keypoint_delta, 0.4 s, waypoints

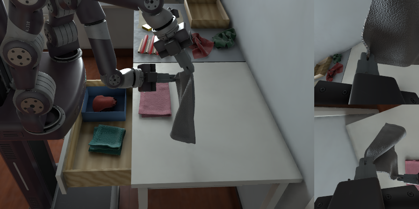R 101 480 682, 51 86 -8, -86 52 3, 3. L 66 638 840, 91 25 34, 4 75 -67, 3. Base. Camera 1015, 1 67 74, 100 -2 0

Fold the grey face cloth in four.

R482517472495502501503498501 L484473520500512482507514470 B500500500
